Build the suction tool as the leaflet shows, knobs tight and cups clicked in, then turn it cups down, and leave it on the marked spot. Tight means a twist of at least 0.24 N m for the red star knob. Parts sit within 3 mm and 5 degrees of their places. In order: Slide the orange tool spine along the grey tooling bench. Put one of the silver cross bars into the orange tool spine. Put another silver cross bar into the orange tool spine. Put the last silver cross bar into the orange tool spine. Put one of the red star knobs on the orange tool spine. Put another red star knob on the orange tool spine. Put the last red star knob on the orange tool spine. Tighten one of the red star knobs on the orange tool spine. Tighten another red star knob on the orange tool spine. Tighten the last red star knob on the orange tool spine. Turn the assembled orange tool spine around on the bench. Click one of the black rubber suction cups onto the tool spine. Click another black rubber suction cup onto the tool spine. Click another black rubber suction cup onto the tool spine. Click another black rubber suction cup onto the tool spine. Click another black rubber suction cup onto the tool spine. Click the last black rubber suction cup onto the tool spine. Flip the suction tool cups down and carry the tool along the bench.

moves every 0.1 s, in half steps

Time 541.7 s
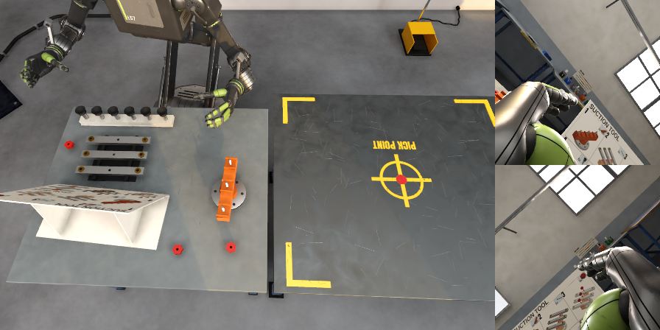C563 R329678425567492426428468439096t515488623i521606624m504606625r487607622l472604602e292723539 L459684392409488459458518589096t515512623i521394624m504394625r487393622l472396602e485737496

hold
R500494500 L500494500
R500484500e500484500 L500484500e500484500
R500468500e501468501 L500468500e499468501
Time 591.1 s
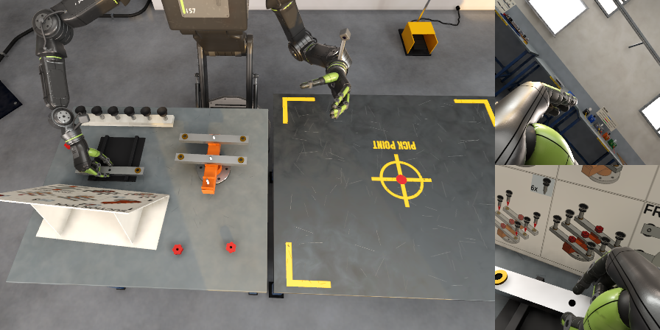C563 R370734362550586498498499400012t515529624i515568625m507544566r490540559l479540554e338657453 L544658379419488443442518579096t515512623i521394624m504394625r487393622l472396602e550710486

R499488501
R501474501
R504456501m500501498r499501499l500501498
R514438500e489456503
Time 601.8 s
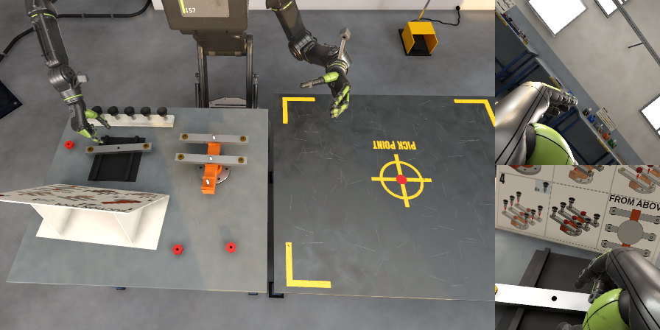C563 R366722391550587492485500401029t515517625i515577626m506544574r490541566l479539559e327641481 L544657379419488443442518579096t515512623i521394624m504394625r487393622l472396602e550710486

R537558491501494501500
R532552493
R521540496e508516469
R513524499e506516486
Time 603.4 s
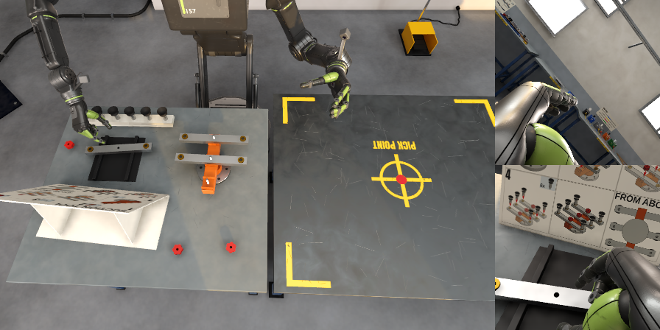C563 R365721393549587494489500401030t515517625i515578626m506544574r490541566l479539560e327642484 L544657379419488443442518579096t515512623i521394624m504394625r487393622l472396602e550710486

R490478504
hold
hold
hold
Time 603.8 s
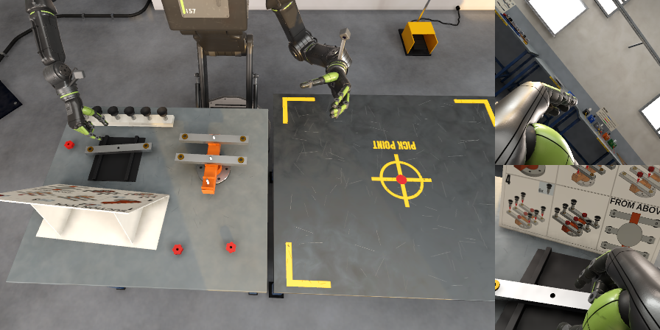C563 R364718393549587494489500401030t515517625i515578626m506544574r490541566l479539560e327641486 L544658379419488443442518579096t515512623i521394624m504394625r487393622l472396602e550710486

hold
R514520494
R528542489
R535554484
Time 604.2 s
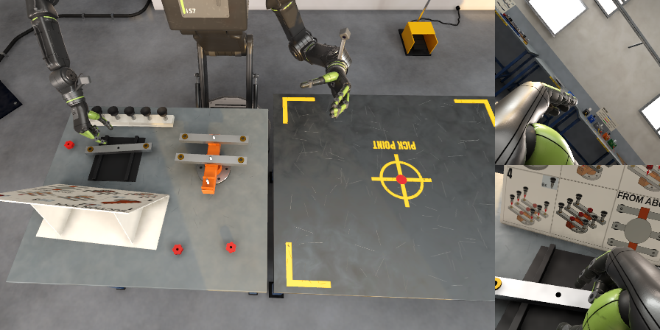C563 R368724392550587495489500401030t515517625i515578626m506544574r490541566l479539560e327642481 L544657379419488443442518579096t515512623i521394624m504394625r487393622l472396602e550710486

R537558486
R530550490
R521538496e507506462
R511524503
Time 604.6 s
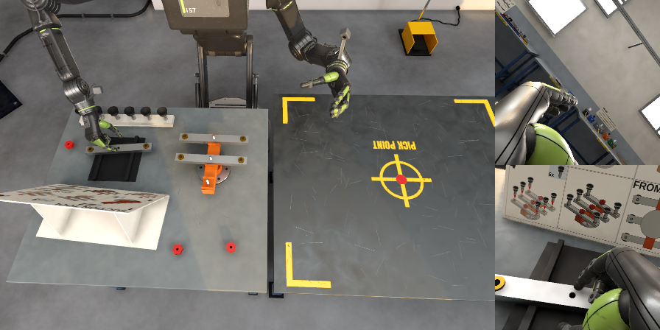C563 R373732389550586492488498401028t515517625i516575625m506544574r490541566l479539560e329645472 L544657379419487443442518579096t515512623i521394624m504394625r487393622l472396602e550709486

Ri499502500
Ri499502500
Ri499503500
hold
Ri498504501
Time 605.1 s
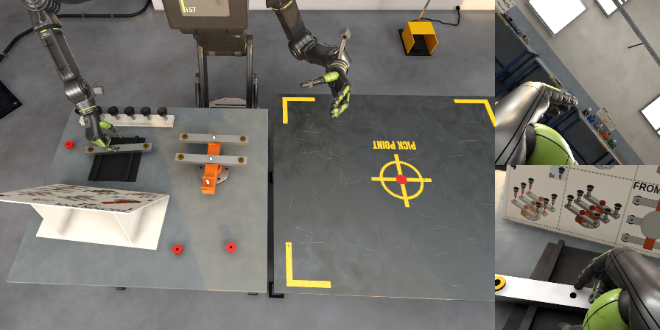C563 R373732389550586491488497401028t515517625i516575625m506544574r490541566l479539560e329644472 L544657379419487443442518579096t515512623i521394624m504394625r487393622l472396602e550709486

Re500512500
Re500520506
Ri498505501e501524510
R504520507e500532517 Le500500500
Ri498505501e502536521
Re501530516
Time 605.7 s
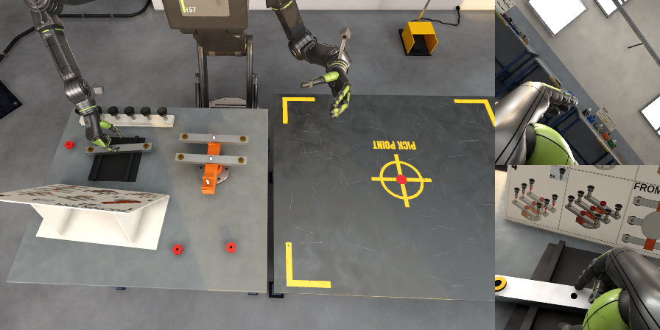C563 R373732389550586491488497401028t515517625i515576625m506544574r490541566l479539560e329648474 L544657379419487443442518579096t515512623i521394624m504394625r487393622l472396602e550709486

Ri498506502e503524506
hold
Re503522506
R504520507i498507500
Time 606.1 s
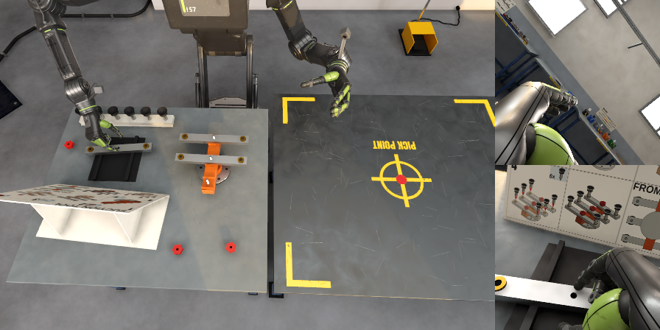C563 R373732389550586491488496401028t515517625i515575626m506544574r490541566l479539560e329651477 L544657379419487443442518579096t515512623i521394624m504394625r487393622l472396602e550709486

R504510507
R503496503
R501486493507490501500i498505500e501506499
R500480480504478501500i499503500e504516493
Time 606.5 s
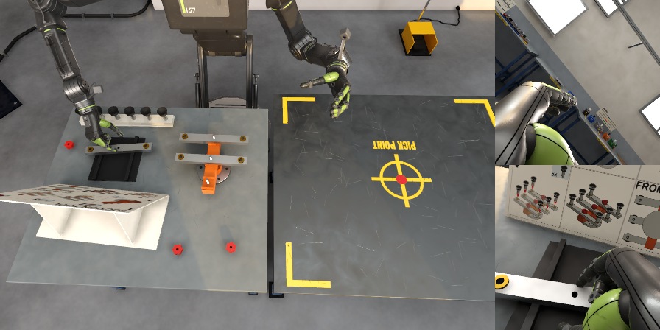C563 R374731389550587495491499400032t515517625i514582626m506544574r490541566l479539560e329651478 L544658379419488443442518579096t515512623i521394624m504394625r487393622l472396602e550709486

R503490477503474500500i501497500
R503504480500478500500i502495500
R503518489500486500500
R501526496
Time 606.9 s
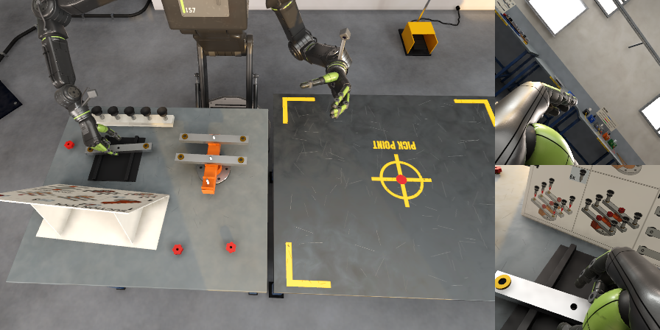C563 R374732385550587504506500400030t515516625i515578626m506544574r490541566l479539560e331657474 L544658379419488443442518579096t515512623i521394624m504394625r487393622l472396602e550709486

R501520499
hold
hold
Rt500503500i500494500
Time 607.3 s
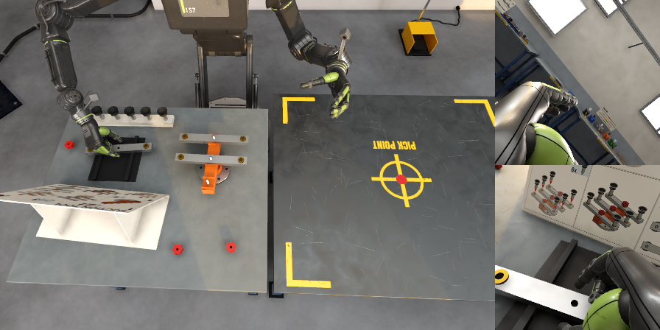C563 R374735385550587504507501400029t515517625i515578626m506544574r490541566l479539560e332659473 L544658379419488443442518579096t515512623i521394624m504394625r487393622l472396602e550709486

Rt500505500i500493500
Ri500492499
R501498501t500505499i500492499
Rt500505500i500493500
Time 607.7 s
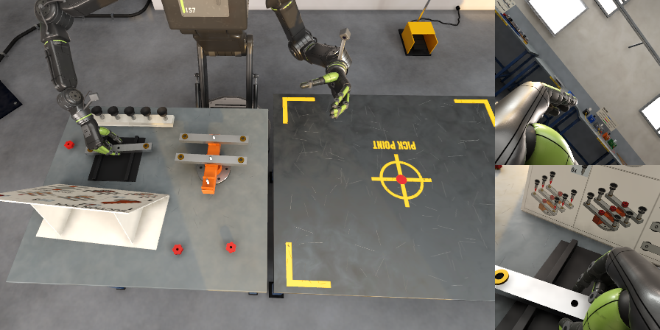C563 R374735385550587504507500400019t515522624i515569625m506544574r490541566l479539560e332659473 L544658379419488443442518579096t515512623i521394624m504394625r487393622l472396602e550709486

Ri499500500
Rt500504500i500502500
Rt500502499i500495499
Rt500509498i501487497m500500498r500500499l500500499
Rt501516496i503480495m500500497r500500497l500500497
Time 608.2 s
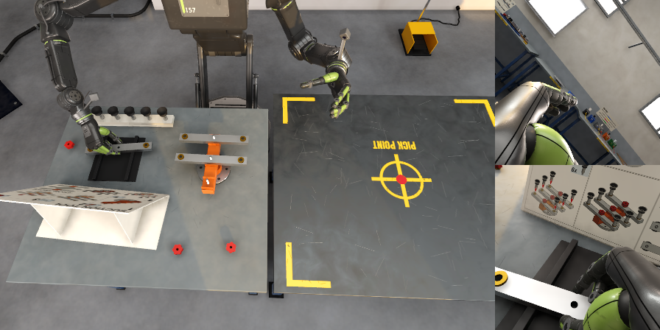C563 R374735385550587504507500400015t515525624i515566625m506544573r490541566l479539559e332659473 L544658379419488443442518579096t515512623i521394624m504394625r487393622l472396602e550709486

Rt502520494i504479493m500500497
Rt502521494m500500497r500500497l501500497
Rm500500497r500500497l501501498
Ri502480493m500500497l501501498
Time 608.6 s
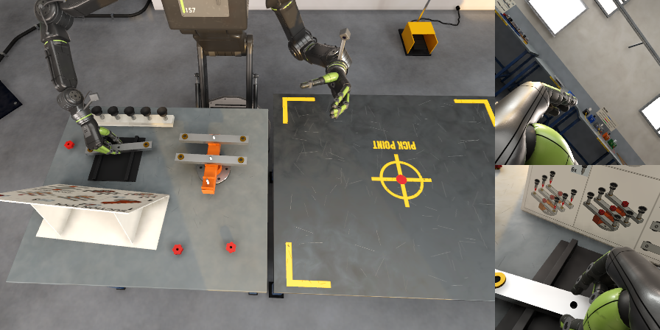C563 R374735385550587504507501400014t515526624i516565625m507544570r490540562l479539556e332659473 L544658379419488443442518579096t515512623i521394624m504394625r487393622l472396602e550709486

Rm500500497r500500497l500500498
R501494501
R501490501m500500497r500501497l500500498
R500476500
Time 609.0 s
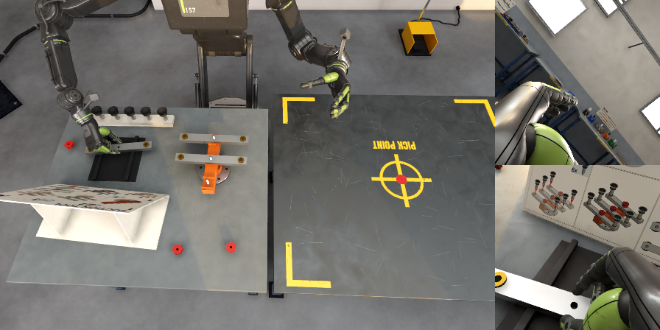C563 R374734385550587504507501400014t515526624i515565625m507544566r490541559l479540553e331659473 L544658379419488443442518579096t515512623i521394624m504394625r487393622l472396602e550709486

R500460500m500500497r500501498l500501498
R511442497
R527430490m500501498r500501498l500501499
R552432479500502500500
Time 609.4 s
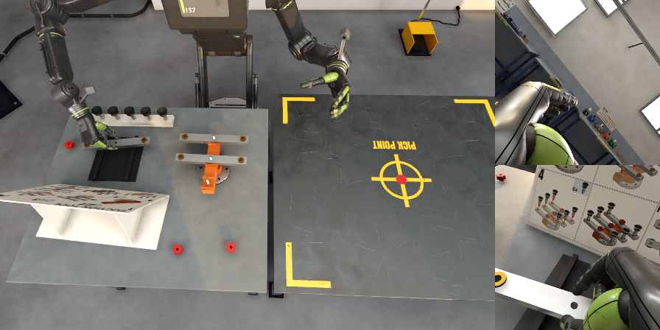C563 R376723384550587504507500400014t515526624i515565625m507544563r490542557l478541552e330654474 L544658379419488443442518579096t515512623i521394624m504394625r487393622l472396602e550709486

R578444467500504500500
R593454460500504500500
R595454459500504500500
R596456460499504499500
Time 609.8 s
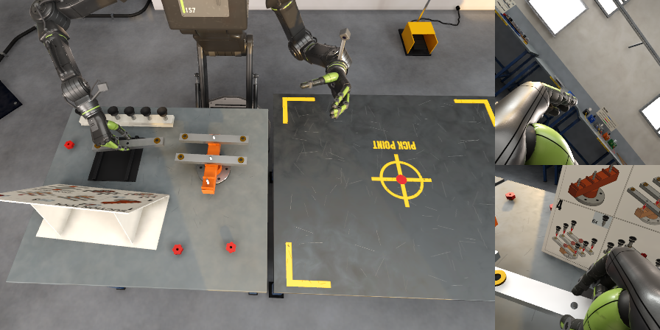C563 R395713376550587503504501400014t515526624i515565625m507545562r490542556l478541551e333656465 L544658379419488443442518579096t515512623i521394624m504394625r487393622l472396602e550709486

R597458459499506499500
R597464459500506500500e541518425
R600466459500504500500
R600474459500504500500
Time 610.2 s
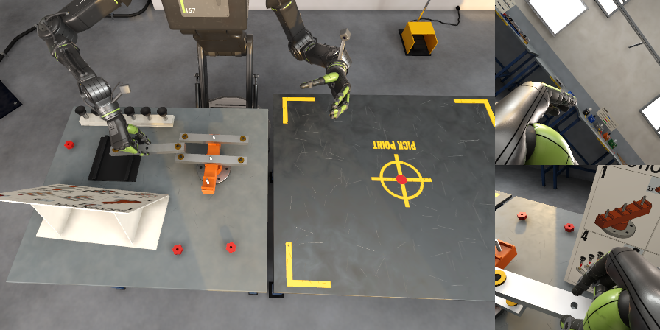C563 R416705366550587501501500400014t515526624i515565625m507545562r490542556l478541551e342661449 L544658379419488443442517579096t515512623i521394624m504394625r487393622l472396602e550709486

R602480457500504500500
R602486457497504500500
R602492457497504500500
R600498459500506500500
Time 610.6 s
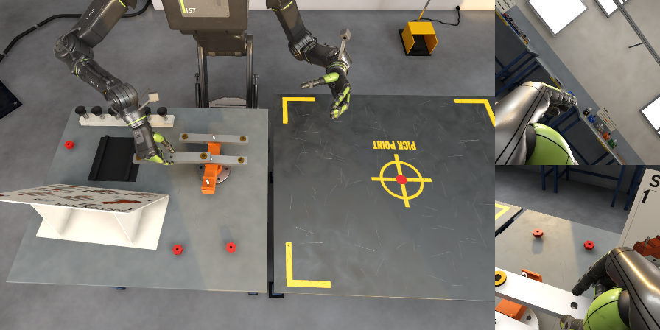C563 R439703356550587499499500400014t515526624i515565625m507545562r490542556l478541551e357666433 L544658379419488443442517579096t515512623i521394624m504394625r487393622l472396602e550709487

R600500459e589508439
R596506460499504501500e589504447
R589512461497504500500e589508459
R559522474e565512477
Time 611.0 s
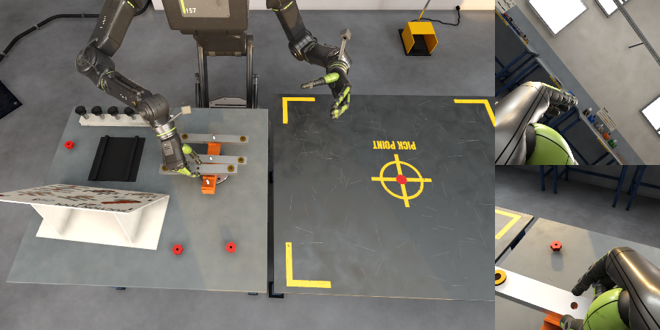C563 R461705347550587498495500400014t515526624i515565625m507545562r490542556l478541551e377668421 L544658379419488443442517579096t515512623i521394624m504394625r487393622l472396602e550709487

R523532491e531516494
R499526501e506512503
hold
R497498503t504520494r499501500l500501500
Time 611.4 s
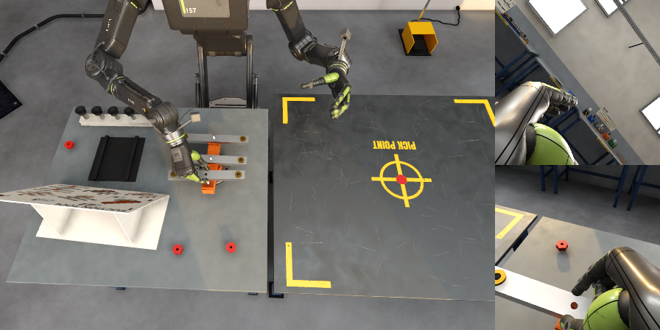C563 R464710345550587497495500400014t515526624i515565625m507545562r490542556l478541551e381670421 L544658379419488443442517579096t515512623i521394624m504394625r487393622l472396602e550709487

hold
hold
hold
hold
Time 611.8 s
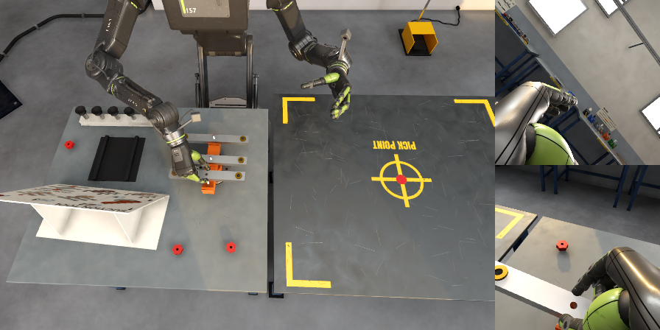C563 R464710345550587497495500400014t517526624i515565625m507545562r490543556l478542551e381670421 L544658379419488443442517579096t515512623i521394624m504394625r487393622l472396602e550709487

R494496503
Rt501520494
hold
hold
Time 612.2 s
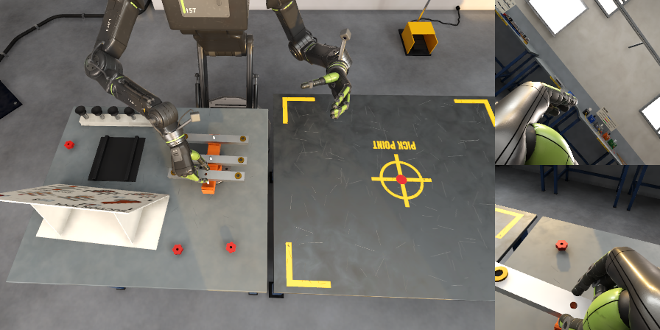C563 R464710346550587497495500400014t517526624i515565625m507545562r490543556l478542551e380670421 L544658379419488443442517579096t515512623i521394624m504394625r487393622l472396602e550709487

R499498501501500501500
R499500499501500504500
R500504497500498506500
R500504497500496506500
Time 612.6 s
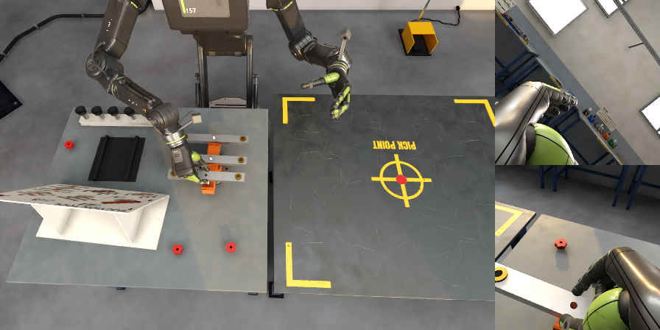C563 R464711345548588498495500400014t516526624i515565625m507545562r490543556l478542551e382670420 L544658379419488443442517579096t515512623i521394624m504394625r487393622l472396602e550709487

R499504499500496506500
R497504500499498504500
R497506500
R497508500
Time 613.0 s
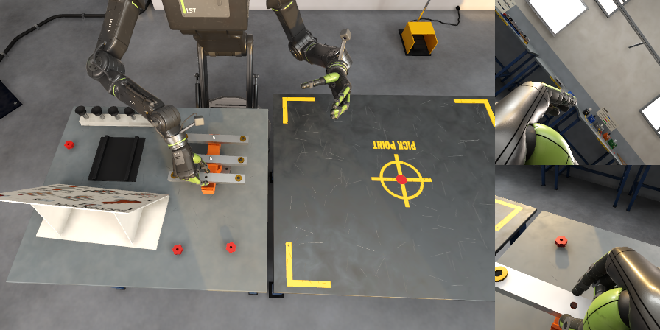C563 R464713344545589499498500400014t516526624i515565625m507545562r490543556l478542551e383670420 L544658379419488443442517579096t515512623i521394624m504394625r487393622l472396602e550709487

R499508501
R497506503
R497506503
R499506501t500520494
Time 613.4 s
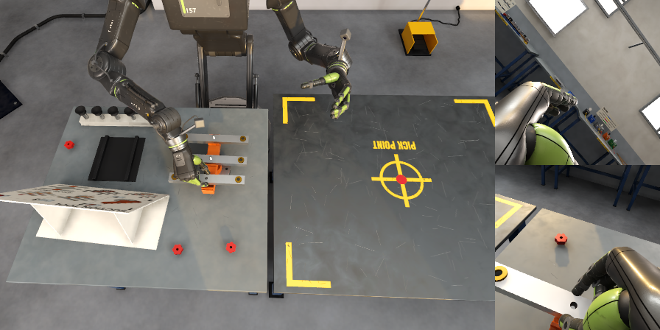C563 R463715344545589499497500400014t516526624i515565625m507545562r490543556l478542551e383671420 L544658379419488443442517579096t515512623i521394624m504394625r487393622l472396602e550709487

R500506503
R499506501
R497508503
R497506503
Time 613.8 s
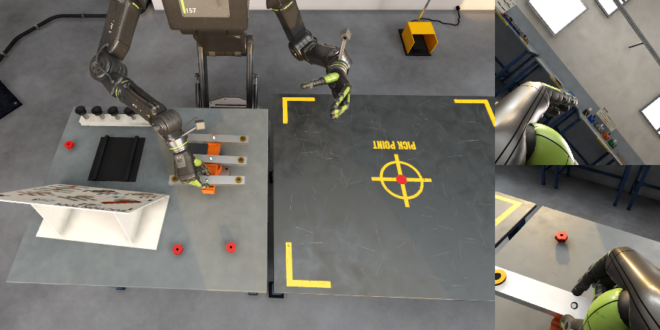C563 R464718344545589499497500400014t515526624i515565625m507545562r490543556l478542551e384672421 L544658379419488443442517579096t515512623i521394624m504394625r487393622l472396602e550709487

R499506501
R499506501
R499508501
R497506503
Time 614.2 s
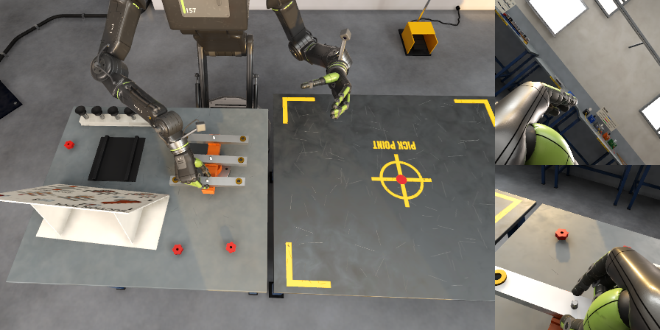C563 R464720344545589499498500400014t515526624i515565625m507545562r490543556l478542551e384673421 L544658379419488443442517579096t515512623i521394624m504394625r487393622l472396602e550709487

R497506503
hold
hold
R499496501500500500500
hold
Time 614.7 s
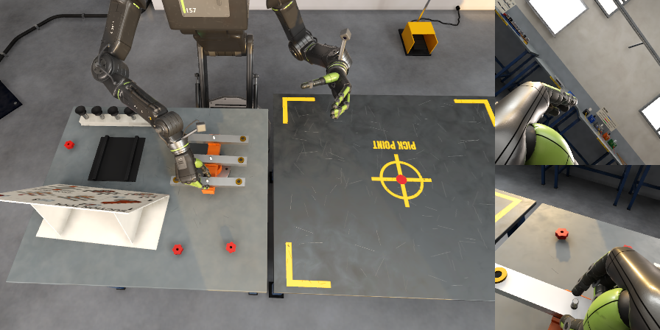C563 R464720344545589498497499400014t515526624i515565625m507545562r490543556l478542551e384673421 L544658379419488443442517579096t515512623i521394624m504394625r487393622l472396602e550709487

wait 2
R499498501t501514497i502486496
Rt500504499i500496499
Rt500499500i500501500
Rt500497500i500504500
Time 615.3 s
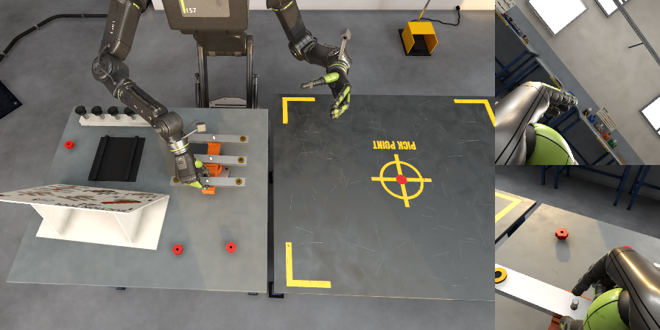C563 R464720344545589498497499400017t515524624i515565625m507545562r490543556l478542551e384673421 L544658379419488443442517579096t515512623i521394624m504394625r487393622l472396602e550709487

Rt500496500i500507500m500500501
Rt500490500i500513500m500499505r500500503l500500503
Rt500493500i500509500m500498507r500499504l501498505
Rt500497500m500498508r501496505l501497504
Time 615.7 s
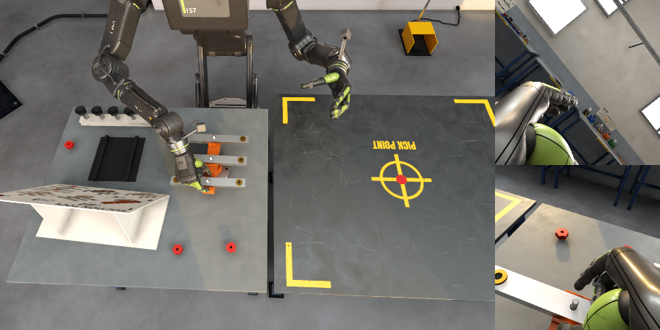C563 R464720344545589498497499400030t515516624i515577625m507544567r490543559l478541554e384673421 L544658379419488443442517579096t515512623i521394624m504394625r487393622l472396602e550709487

Rm500500506r500498505l501498504
Rm500501504r500501504l500499504
Rr500501503l500500503
Rm500500502r500500502
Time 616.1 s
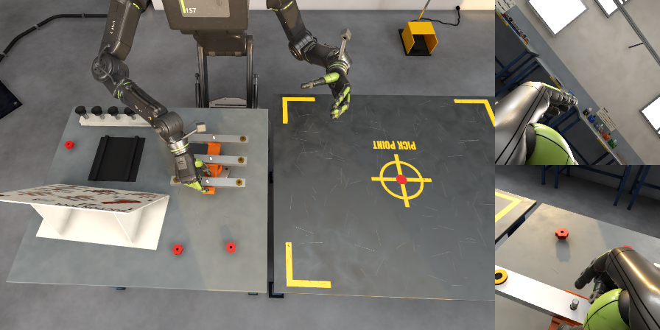C563 R464720344545589498497499400030t515516624i515578625m507544573r490541564l478539559e384673421 L544658379419488443442517579096t515512623i521394624m504394625r487393622l472396602e550709487

R497494503
R497476503501500501500r500499501
R493454504
R479436510499504499500
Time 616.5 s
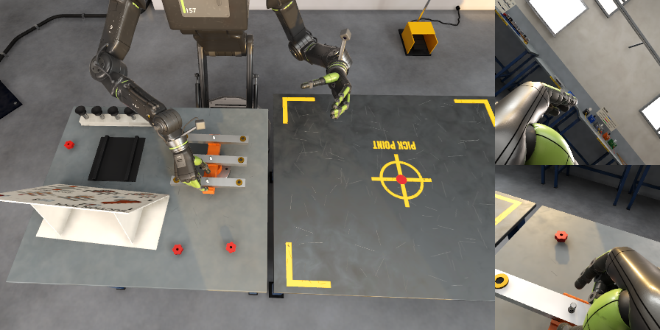C563 R463717344544590499497500400029t515516624i515578625m507543574r490540565l478539559e383671421 L544658379419488443442517579096t515512623i521394624m504394625r487393622l472396602e550709487

R456432519497510494500
R427452531496516490500
R404476540496520490500e411504550
R396488543494522489500e408504561
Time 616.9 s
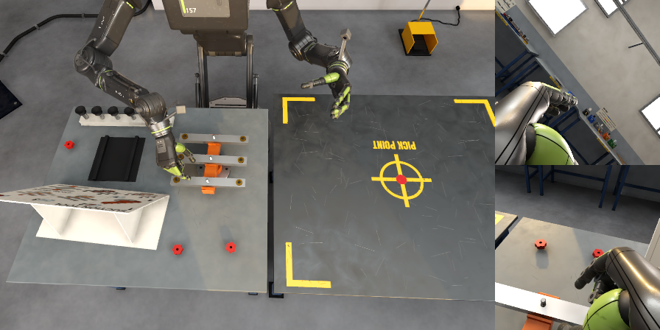C563 R449705350548587491486497401029t515516624i515578625m507543574r490540566l478539559e368670427 L544658379419488443442518579096t515512623i521394624m504394625r487393622l472396602e550709487

R396488543494524489500e413504568
R396488543494524489500e420500572
R396488543494522489500
R396488543496522487500
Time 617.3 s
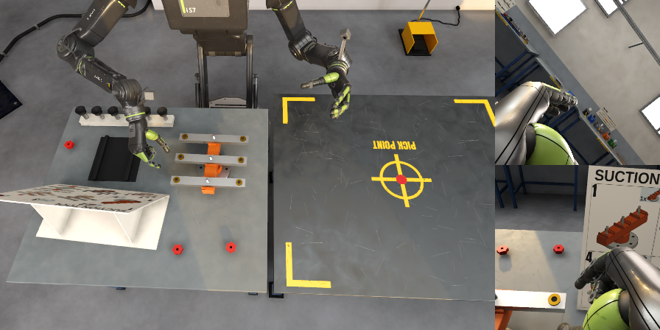C563 R426703358553582478468495405029t515516624i515578625m507543574r490540566l478539559e350670443 L544658379419488443442518579096t515512623i521394624m504394625r487393622l472396602e550709487

R396490543497522489500
R397490541496522490500
R397494541494520492500
R397496541496518493500
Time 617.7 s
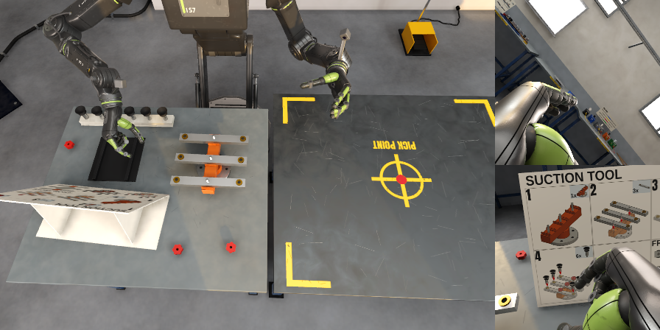C563 R403701367555577466452495412029t515516624i515578625m507543574r490540566l478539559e337665462 L544658379419488443442518579096t515512623i521394624m504394625r487393622l472396602e550709486

R397500541499518493500e457442578
R398502540499518493500e465436572
R397508539499516496500
R398512537500512497500
